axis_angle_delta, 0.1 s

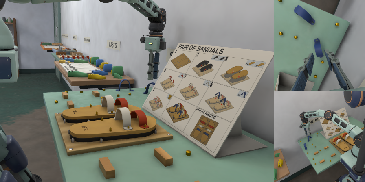R 686 210 93, 0 0 -100, 81 58 0, 38. Base. Camera 122 -788 283, 42 88 -23, 91 -42 5

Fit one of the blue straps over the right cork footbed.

position: 0.0 -0.1 -1.8; rotation: 0.35 -0.88 -0.33 0.1
